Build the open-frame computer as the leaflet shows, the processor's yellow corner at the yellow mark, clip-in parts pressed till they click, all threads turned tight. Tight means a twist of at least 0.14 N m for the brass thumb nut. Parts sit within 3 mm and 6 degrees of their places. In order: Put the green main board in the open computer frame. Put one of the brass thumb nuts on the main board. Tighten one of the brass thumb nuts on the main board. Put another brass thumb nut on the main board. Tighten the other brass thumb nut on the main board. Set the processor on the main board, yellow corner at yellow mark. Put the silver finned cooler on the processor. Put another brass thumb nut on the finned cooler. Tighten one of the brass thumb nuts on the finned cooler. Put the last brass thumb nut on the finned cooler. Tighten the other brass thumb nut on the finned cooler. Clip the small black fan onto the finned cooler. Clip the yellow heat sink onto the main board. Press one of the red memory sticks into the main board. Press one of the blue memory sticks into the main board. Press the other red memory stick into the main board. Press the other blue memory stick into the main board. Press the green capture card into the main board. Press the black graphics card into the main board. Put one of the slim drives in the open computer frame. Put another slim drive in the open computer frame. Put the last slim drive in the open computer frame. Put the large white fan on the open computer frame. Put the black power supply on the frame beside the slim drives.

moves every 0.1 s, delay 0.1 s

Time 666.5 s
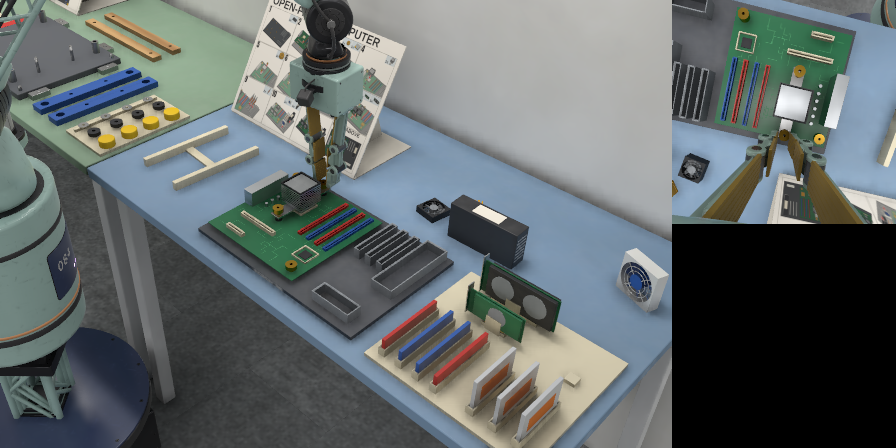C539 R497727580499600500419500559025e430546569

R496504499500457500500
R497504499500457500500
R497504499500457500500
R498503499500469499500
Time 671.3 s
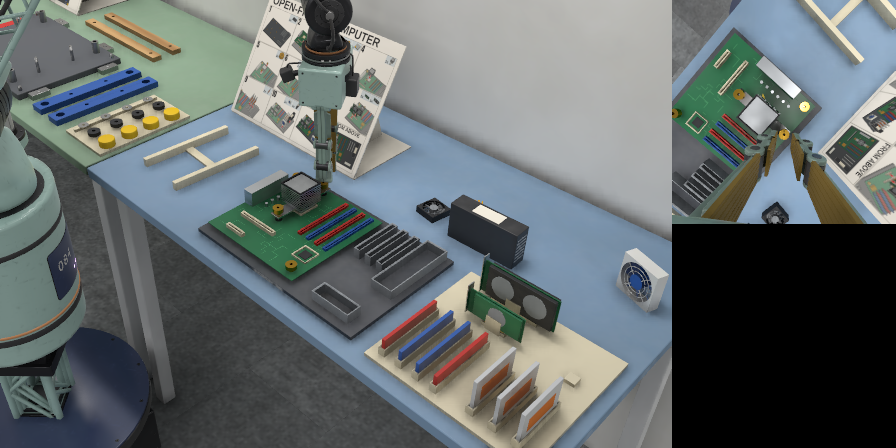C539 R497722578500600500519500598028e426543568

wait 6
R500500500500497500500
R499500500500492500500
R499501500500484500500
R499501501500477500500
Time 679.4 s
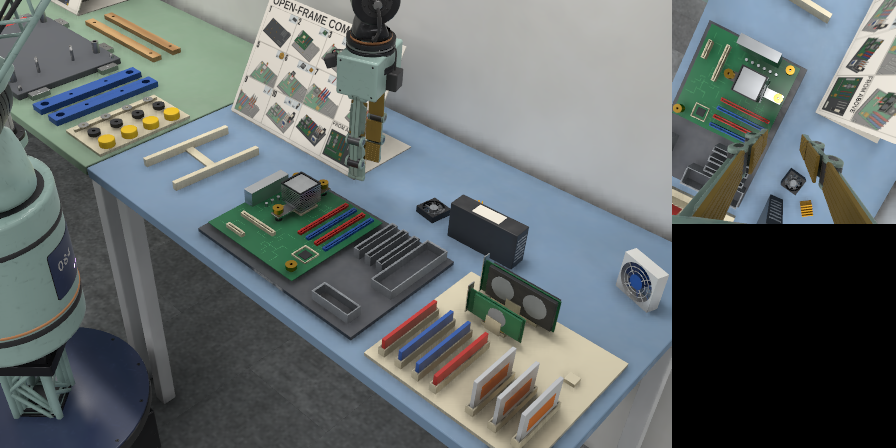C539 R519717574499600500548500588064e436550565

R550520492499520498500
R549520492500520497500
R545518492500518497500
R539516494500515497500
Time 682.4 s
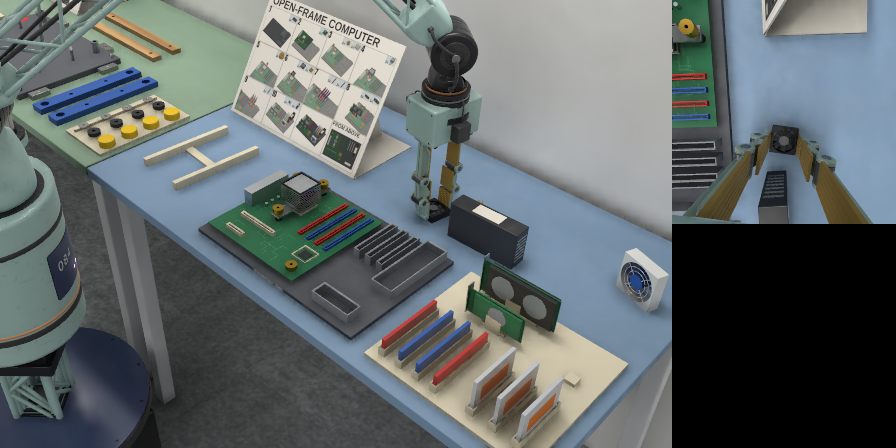C539 R552737569500600500582500557049e462576563

R500500500500500500490
hold
hold
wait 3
R500497500
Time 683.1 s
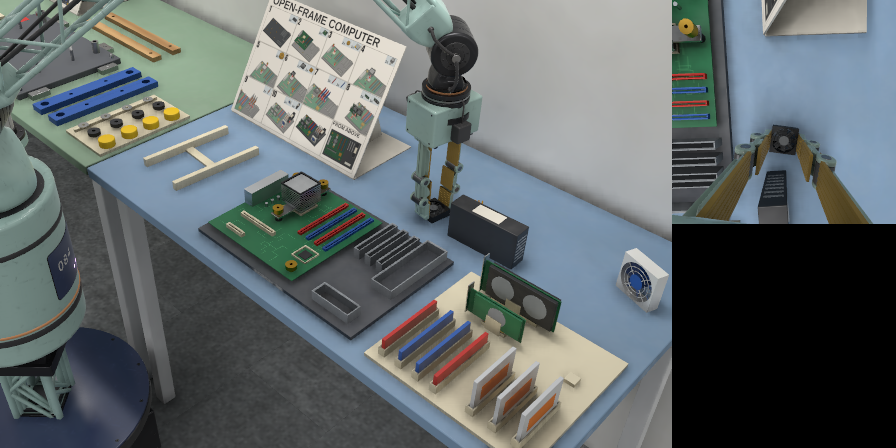C539 R552737569500600500582500557049e462576563

R500492500
R497484500
R493479500500499500500
R482476499
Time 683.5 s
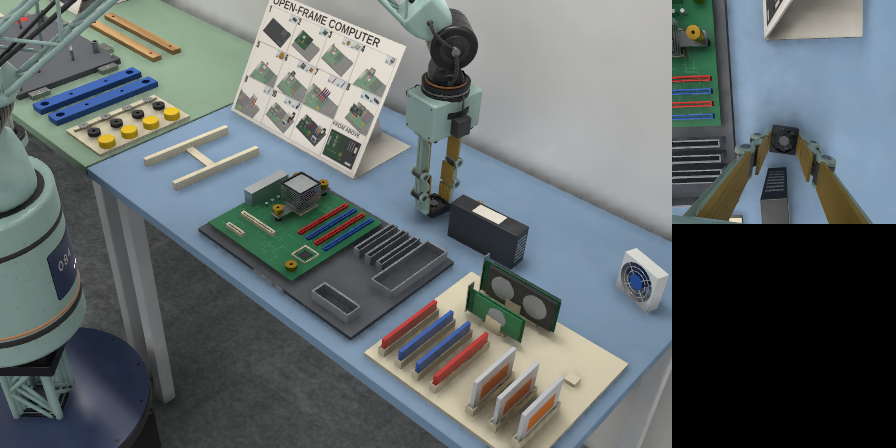C539 R551733569500600500582500557049e461574563

R471477499500498501500
R459478498500497501500
R451481497500496501500
R446483497500496502500
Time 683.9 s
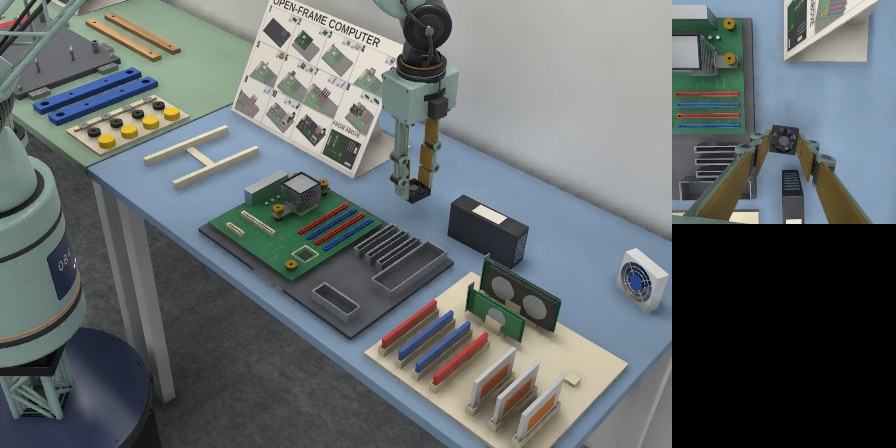C539 R538724568502600500580499560049e450563562

R445484497500496503500
R445484497500496503500
R445485497500496503500
R444488497500496503500
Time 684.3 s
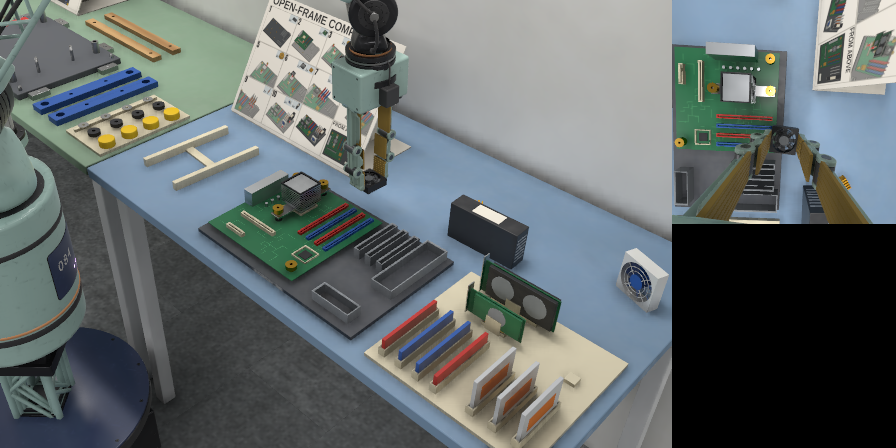C539 R515717567503600500576498565049e434548561

R444492498499496503500
R449495498500496503500
R456497498500497503500
R469499498500497503500
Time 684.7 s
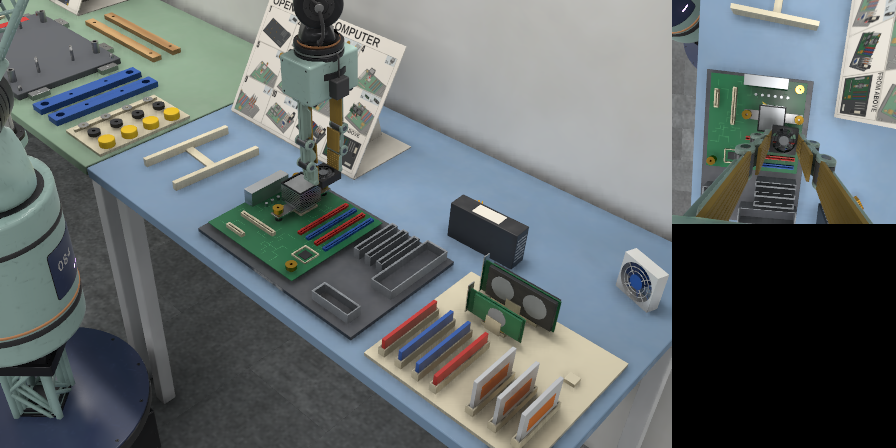C539 R493714566502600500572498569049e419538561

R480500499
R491500499
hold
hold
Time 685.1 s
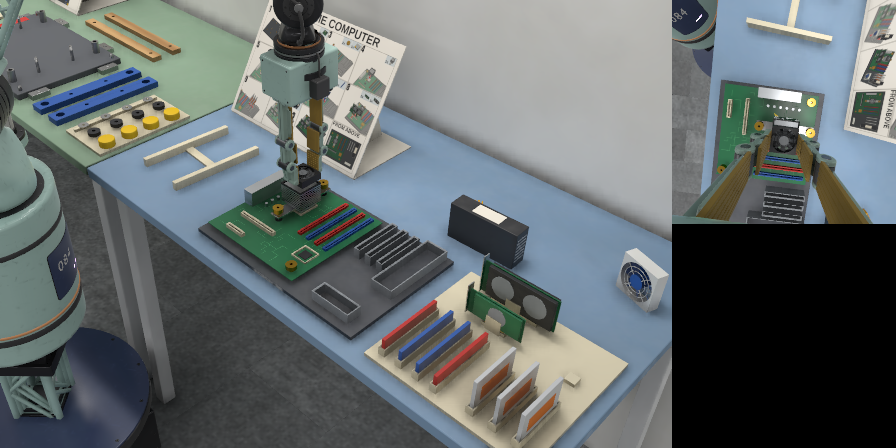C539 R485714565501600500571500571049e413535560

hold
hold
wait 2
R499501502
R497502504
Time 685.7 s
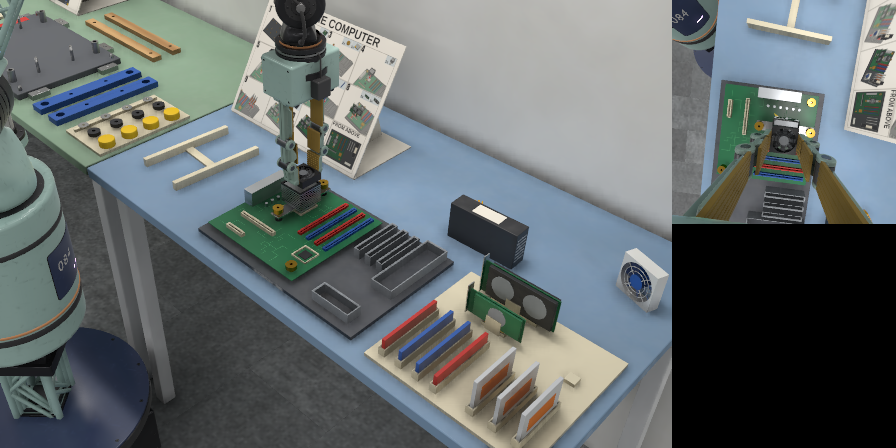C539 R486714565500600500571500571049e414535560

R497504504
R497505503
R499507502
R500507501
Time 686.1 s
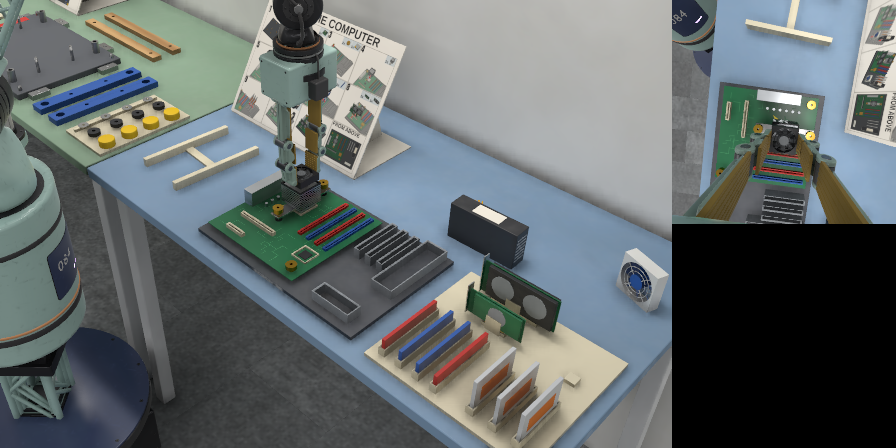C539 R485715566500600500571500571049e414536561

R500506500
R499504500
hold
hold
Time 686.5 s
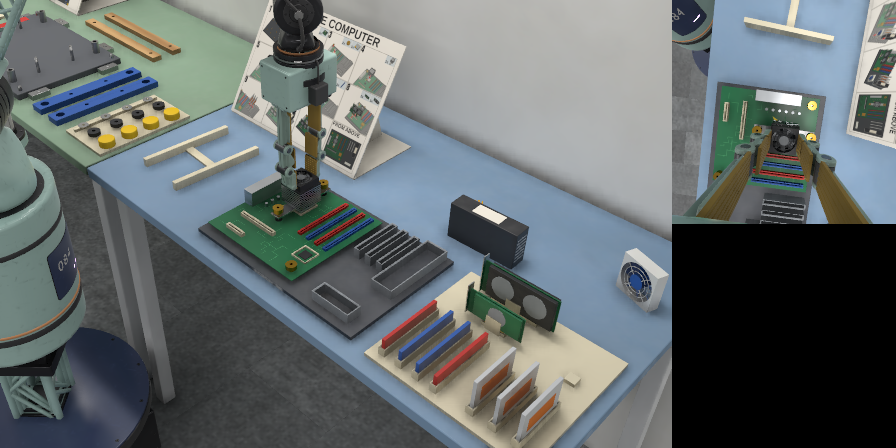C539 R484717567500600500571500571049e416537561

hold
R500504500
R500506500
R500509500
R500511500
R500511500
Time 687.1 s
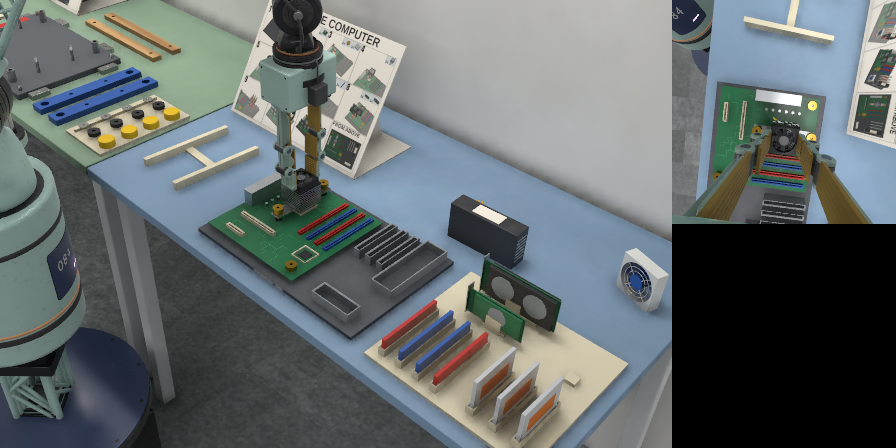C539 R484718567500600500571500571049e416537561

hold
hold
R500506501
R500502501
R500499500
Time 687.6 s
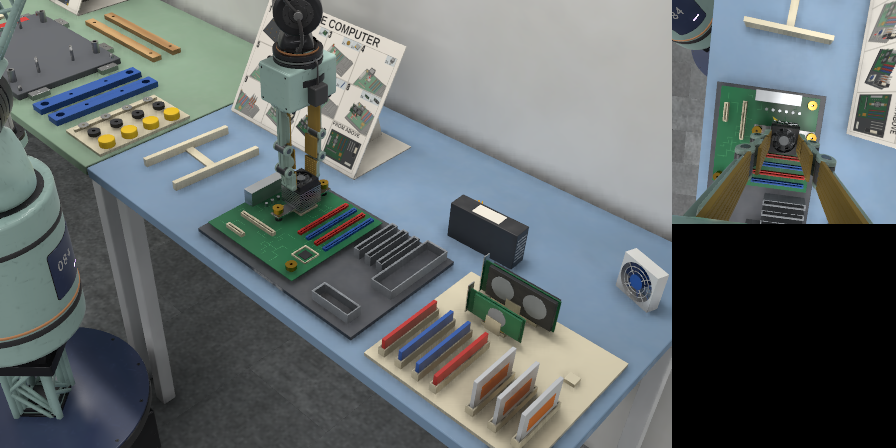C539 R484718567500600500571500571049e416537561

R500498500
hold
R500497501
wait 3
R500499500
R500500500500500500510
R500500500500500500509
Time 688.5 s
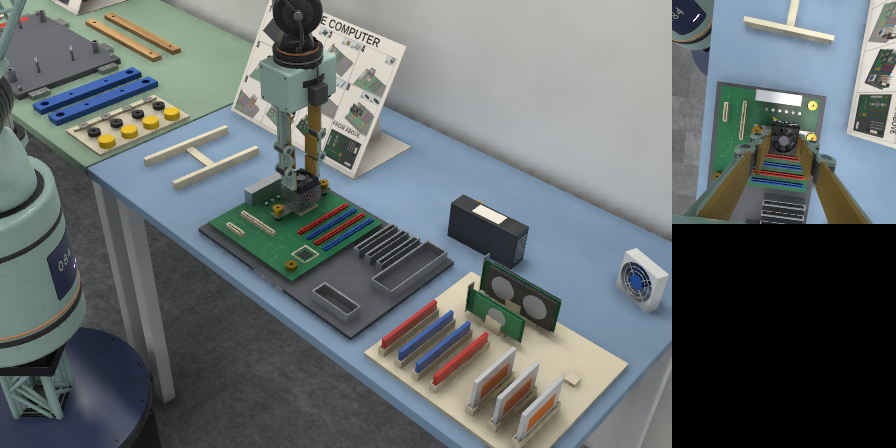C539 R484718567500600500571500571049e416537561

hold
hold
hold
hold
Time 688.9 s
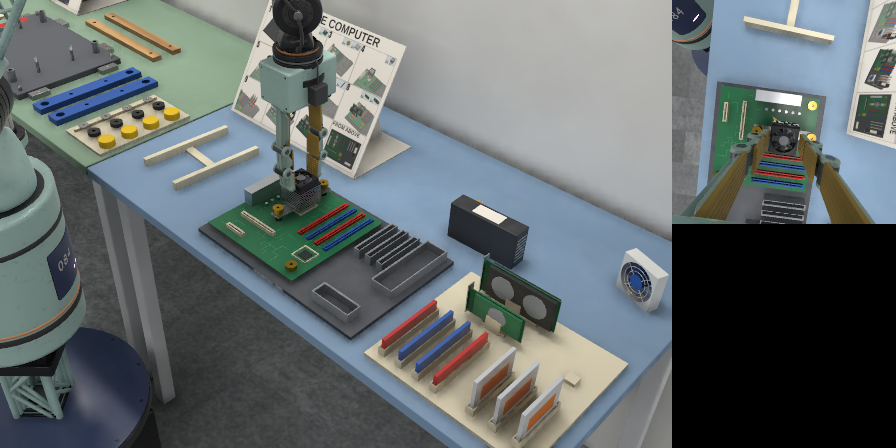C539 R484718567500600500571500571058e416537561

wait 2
R500497500
R500492501
R501484501500499500500
R504479500500497500500
R513480500500492500500
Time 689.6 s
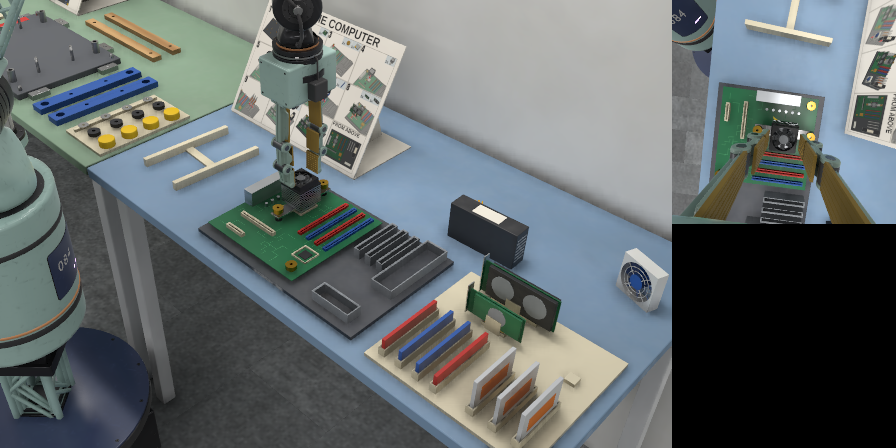C539 R484715567500600500571500571058e414535561

R523485501500485501488
R535494502500476501500
R544501502500469500500
R550507502500466500500
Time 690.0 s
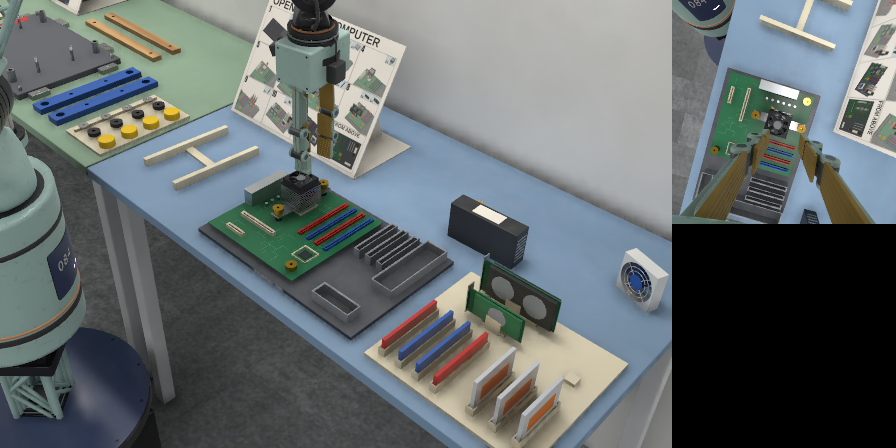C539 R493708567500600500554500584057e414536561

R551507503500465499500
R552508503500464499500
R552508503500464498500
R553508503500464498500
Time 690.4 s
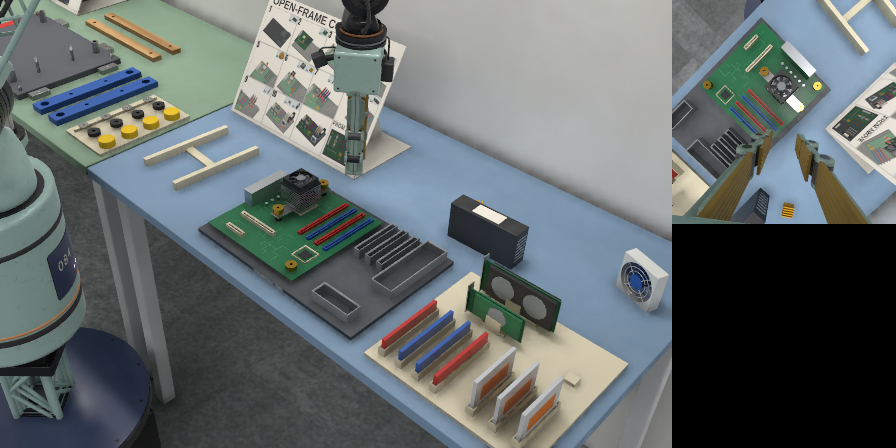C539 R514710568498600500507500600046e429545562

R552507502500464498500
R552507502501464498500
R552509503501465498500
R552510503501465497500
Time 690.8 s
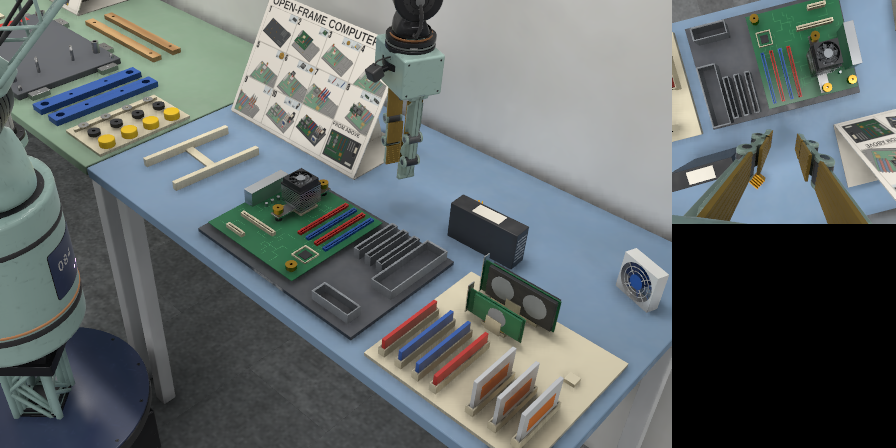C539 R535713569498600500455499590046e444557563

R552512503500465497500
R550518502500466497500
R548524503500467497500
R543529502501471497500
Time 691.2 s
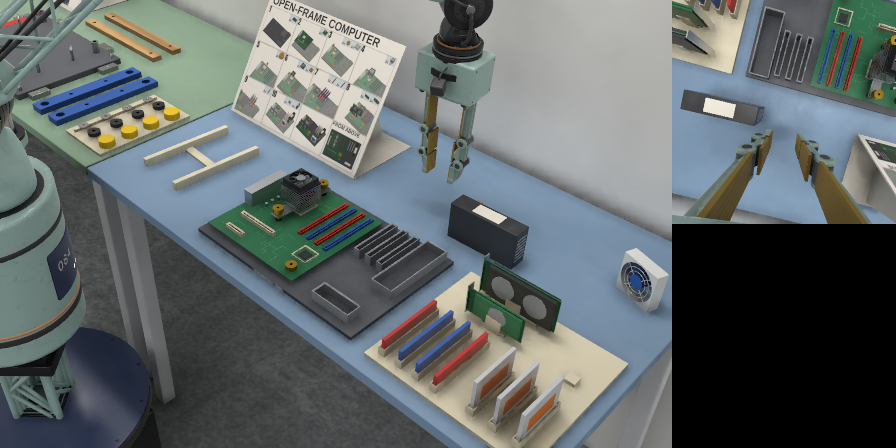C539 R559719571498600500414498552046e462575564

R537527502501475497500
R526522501500483497500
R516514501500490497500
R507506500500495497500
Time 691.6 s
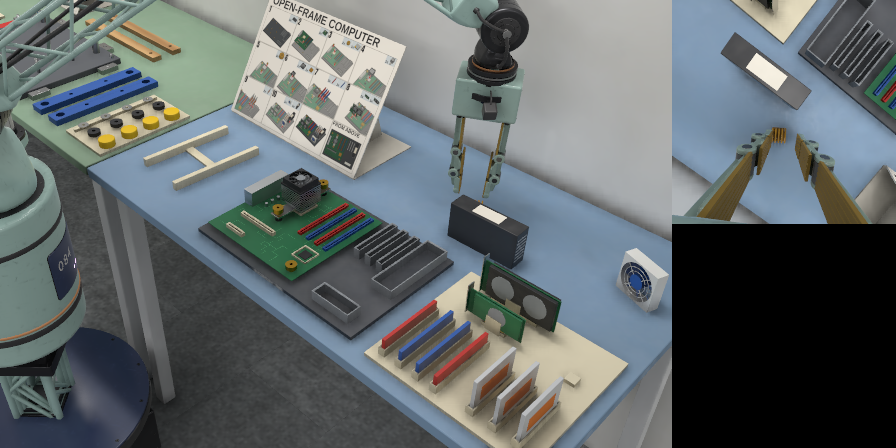C539 R572729571498600500402498522046e471588564

hold
hold
hold
hold
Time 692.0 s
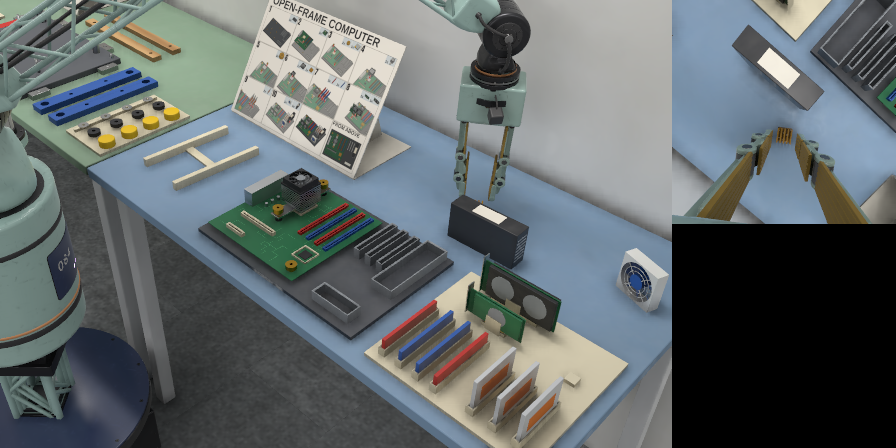C539 R573729571500600500402500519046e471587564

hold
hold
R500503500
R500506500
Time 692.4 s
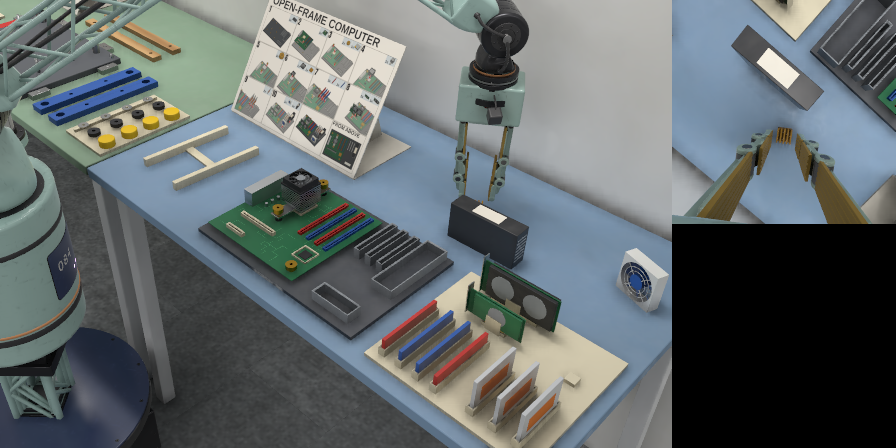C539 R573730571500600500402500519046e470587564

R500511500
R500515500
R500516500
R500514500
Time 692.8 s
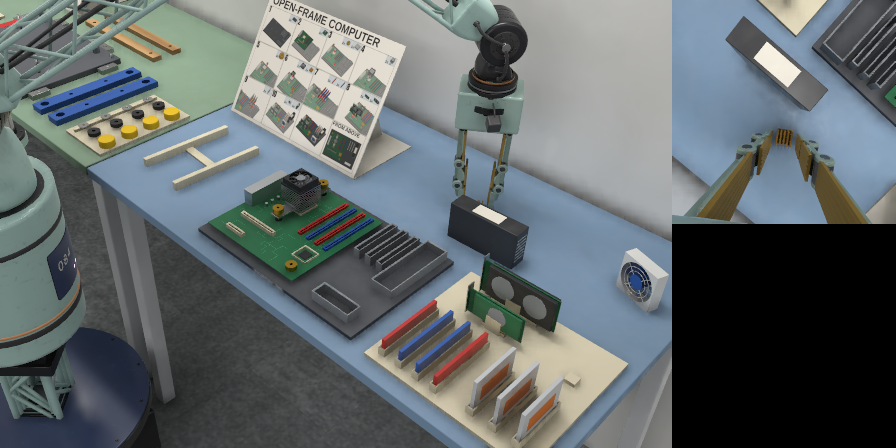C539 R573735571500600500402500519046e472589564

R500509500
R500505500
R500502500
hold
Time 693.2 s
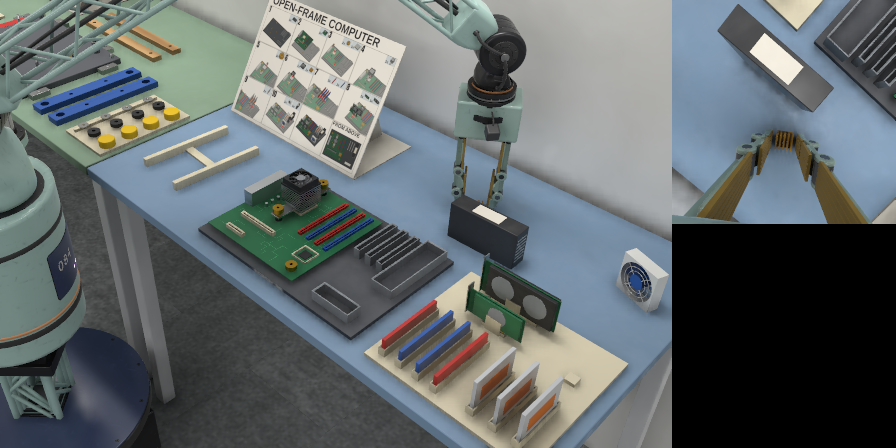C539 R573738571500600500402500519046e473591564

hold
R500500500500501500460
R500500500500501500460
R500500500500500500460
R500500500500500500460
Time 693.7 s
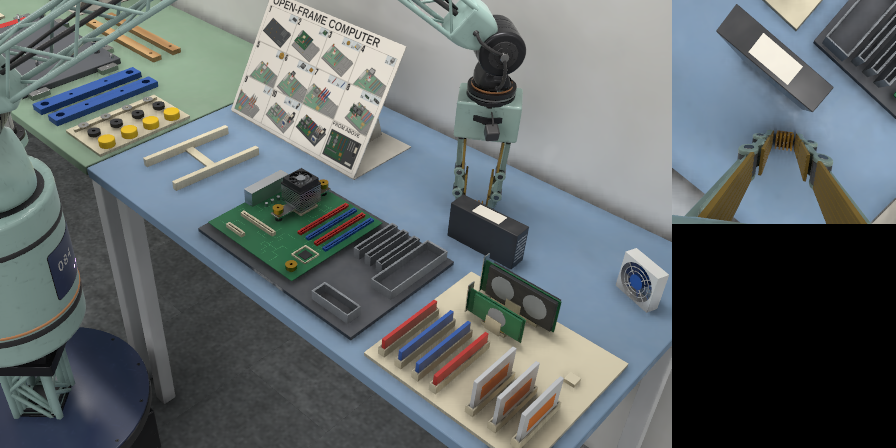C539 R573738571500600500402500520036e473591564

R500500500500500500468
hold
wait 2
R500496500
R500491500
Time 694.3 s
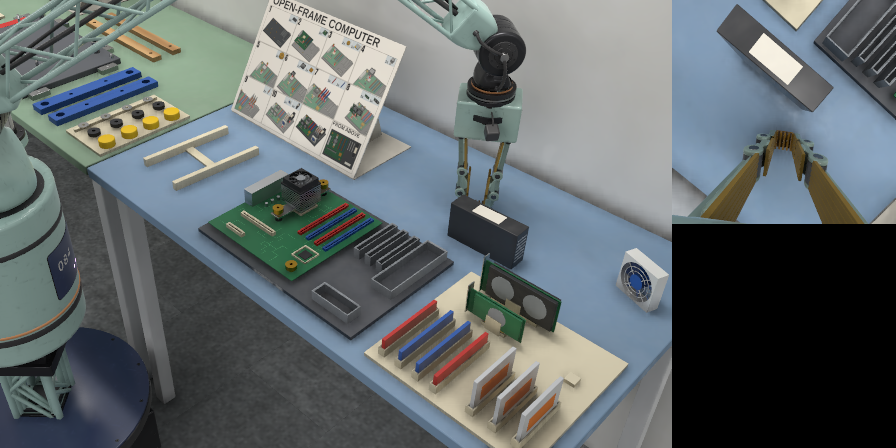C539 R573738571500600500402500520031e473591564

R498483499
R495476498
R489468495500502501500
R482464491500504501500
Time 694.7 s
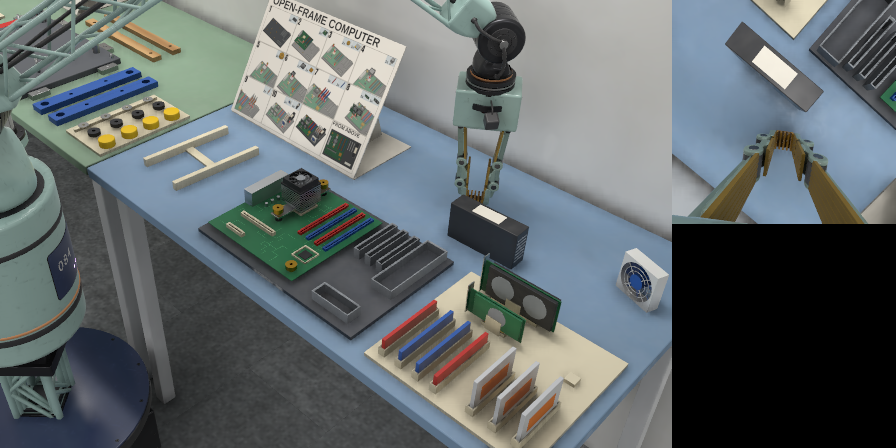C539 R572730571501600500402501520031e470587564

R472465486500506501500
R464470482500507501500
R458481478500508502500
R454492477500509502500
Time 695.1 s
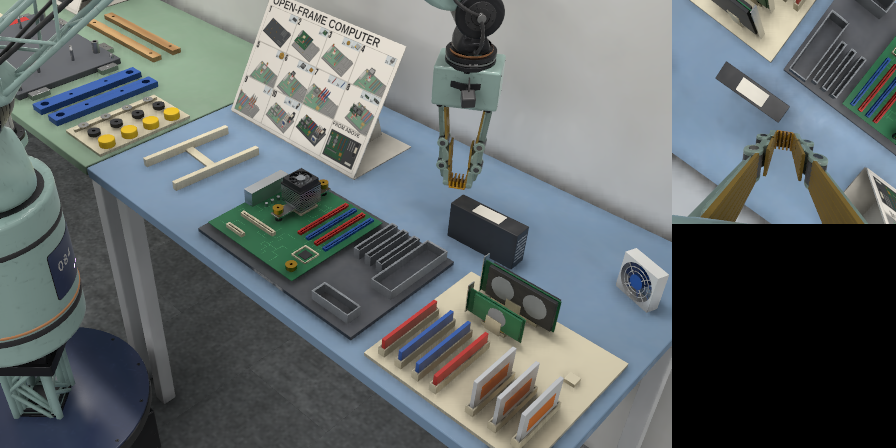C539 R560717565502600500404502529031e459572561

R452503476500509503500
R450506475500510502500
R450510474500510502500
R449510474499510502500
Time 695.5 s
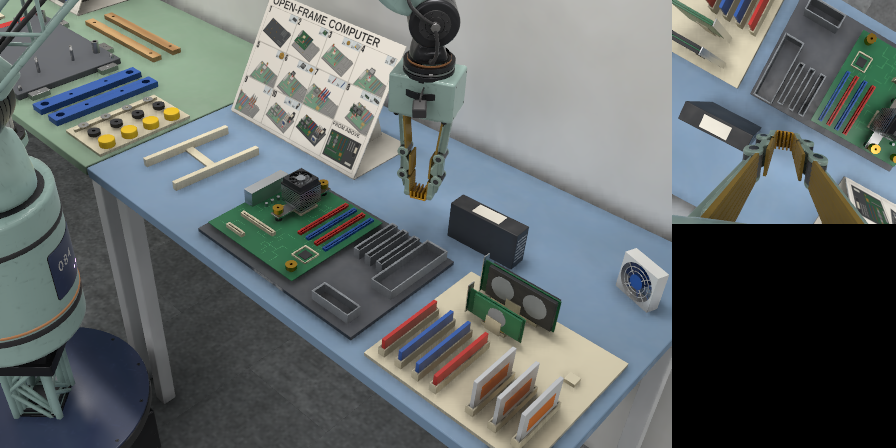C539 R540718555502600501409501542031e448560555

R450510474499509503500
R450510475499509503500
R450510475500510502500
R450510475500510502500
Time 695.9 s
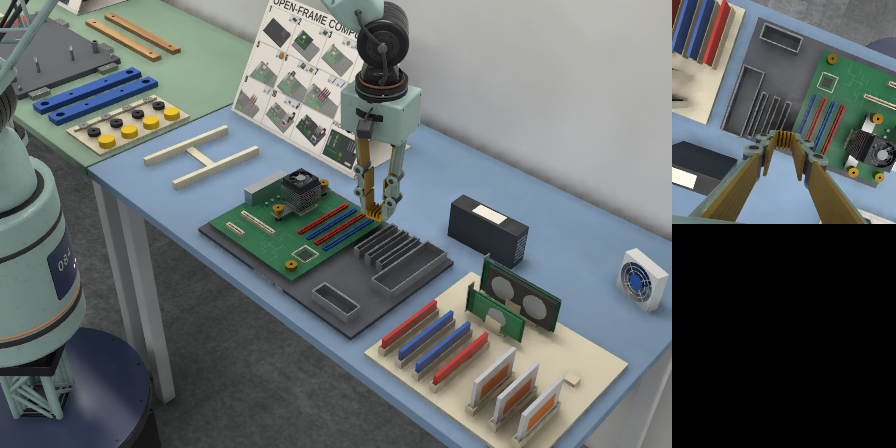C539 R519722544502600501416501554031e438552549

R449510474499510502500
R450510475499509502500
R455509477499508502500
R461507480499507502500
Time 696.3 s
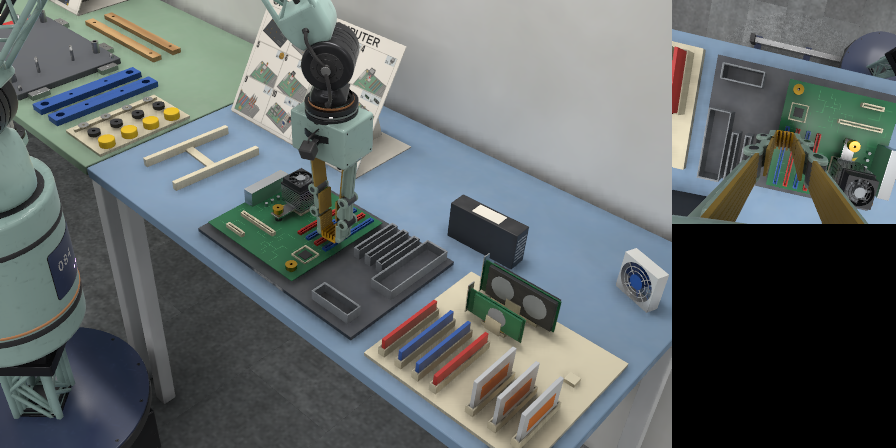C539 R498726533502600501424501565031e430546543

R472505486499506503500
R483503492499504502500
R493502497
hold
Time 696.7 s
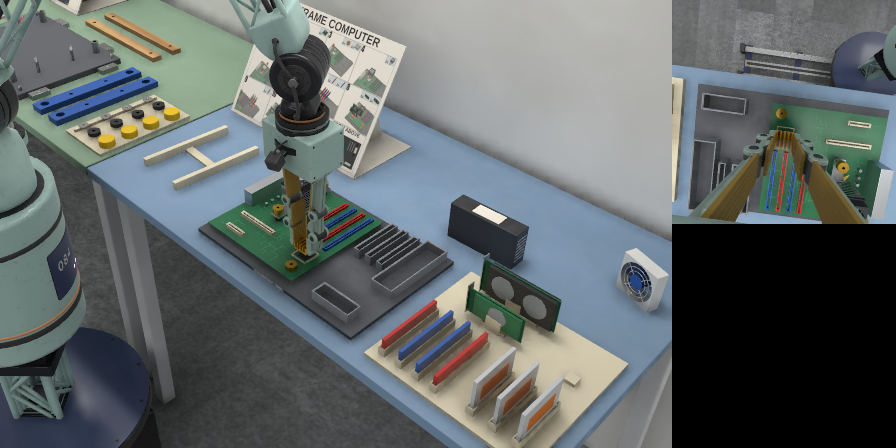C539 R487728528501600500430500571031e426543539

R501500500
hold
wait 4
R500502500
R500504500
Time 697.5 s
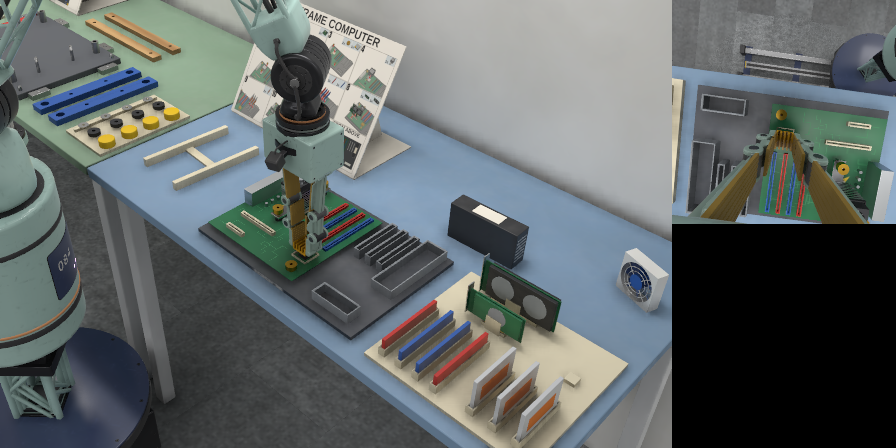C539 R488728528500600500429500571031e426544539

R499507500
R499507500
R500506500
R500504500
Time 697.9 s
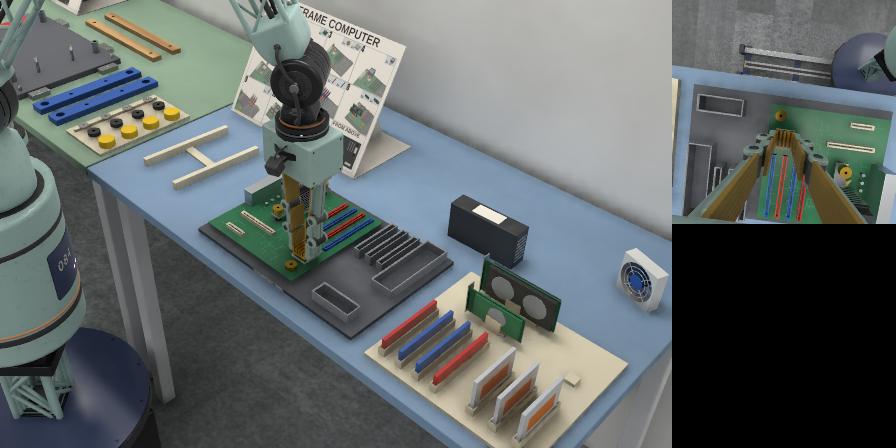C539 R487731528500600500429500571031e428545539

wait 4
R500503500
R500505500
R500507500
R500509500
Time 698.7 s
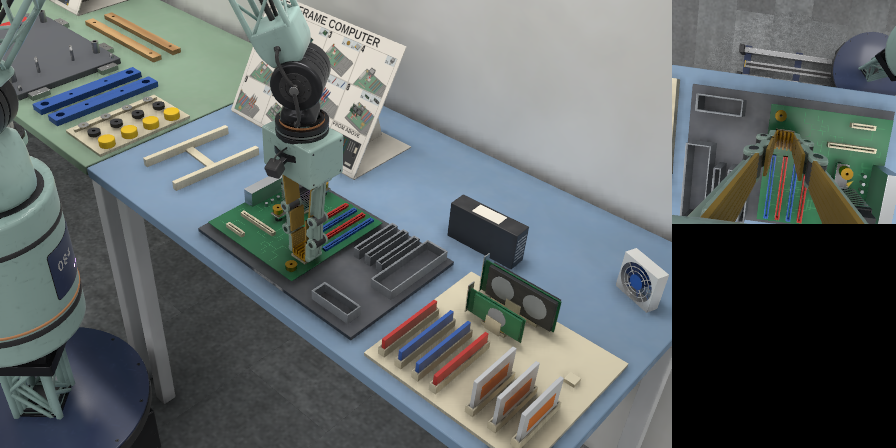C539 R487732528500600500429500571031e429545539

hold
hold
hold
R500505500
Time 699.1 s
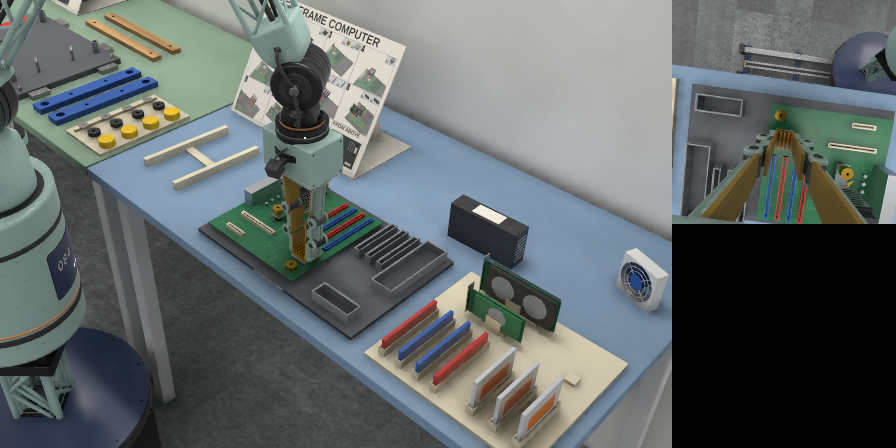C539 R487732528500600500429500571031e429546539

R500501500
R500499500
R500497500
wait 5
R500498500
R500500500500500500510
R500500500500500500509
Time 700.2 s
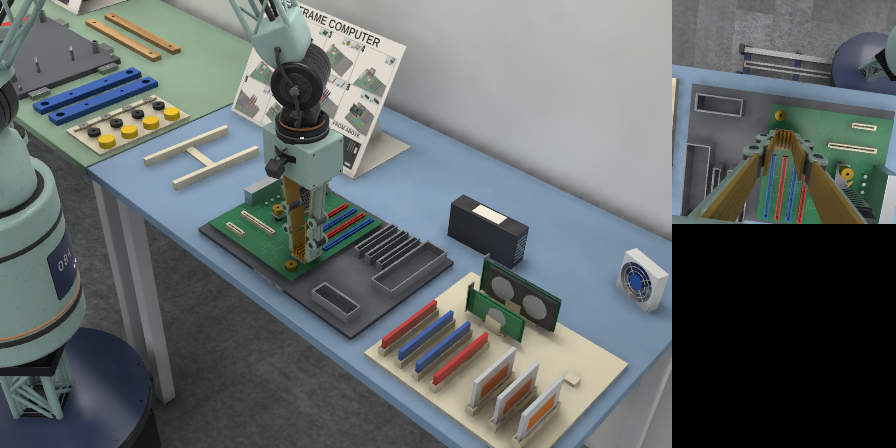C539 R487732528500600500429500571031e429545539

hold
hold
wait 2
R500497500
R500492500
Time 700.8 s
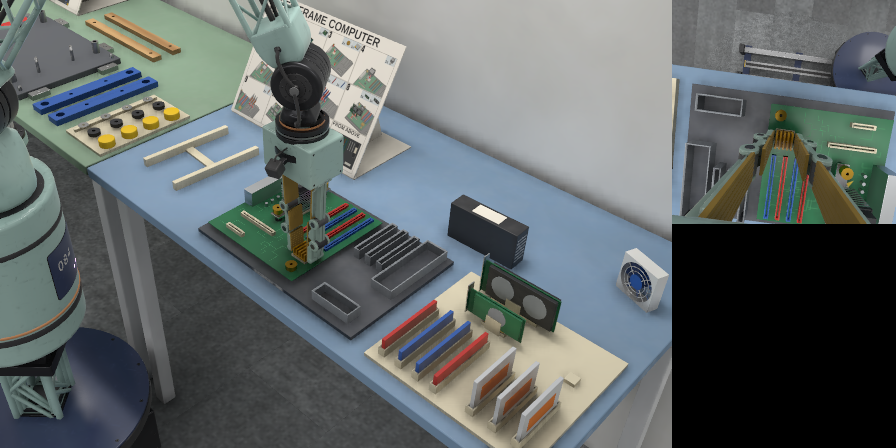C539 R487732528500600500429500571040e429545539

R500484499
R502479497
R509477491
R516482484500500500478
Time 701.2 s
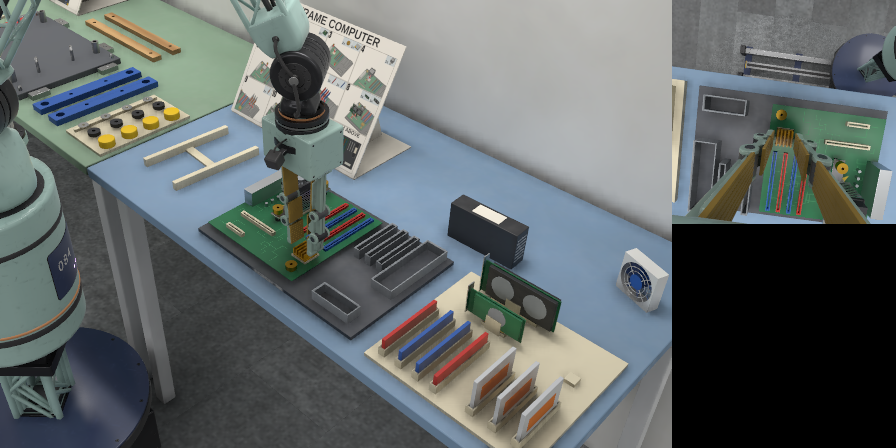C539 R488726528501600500429501571040e424542539

R525490473
R533496465
R539501460
R540503458
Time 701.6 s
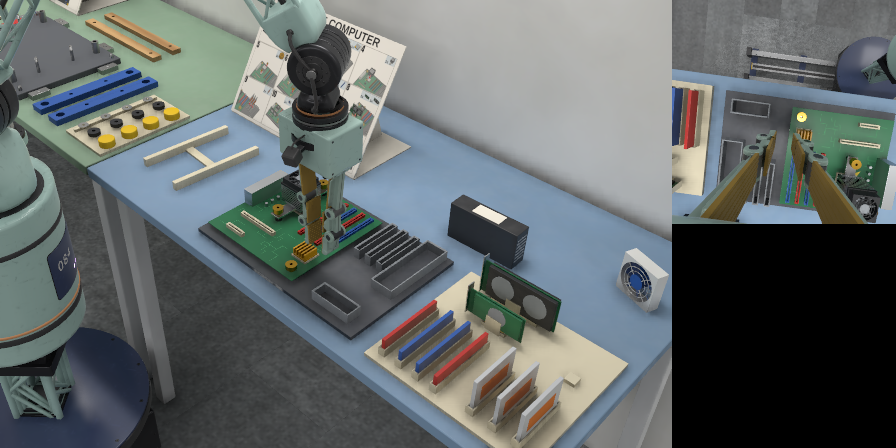C539 R497721518500600500429500571024e425544534

R540504457
R540504457499500499500
R540503457
R539503458
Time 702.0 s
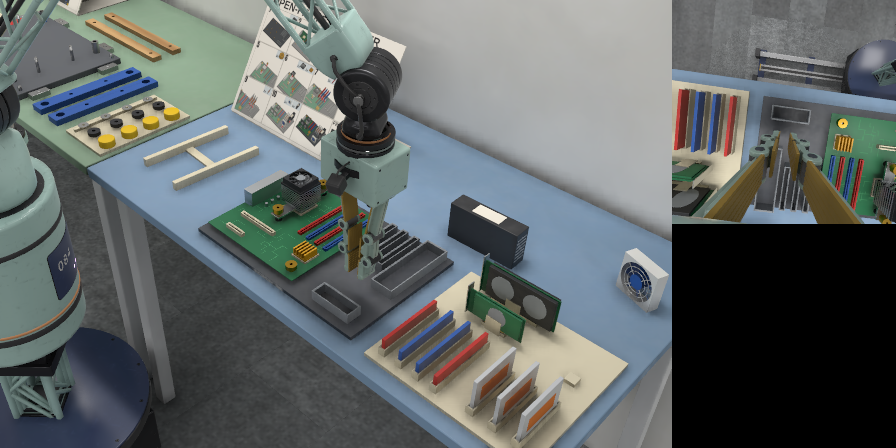C539 R514722501499600501429498571018e435553524

R536503462
R531503467
R522502476
R514502485
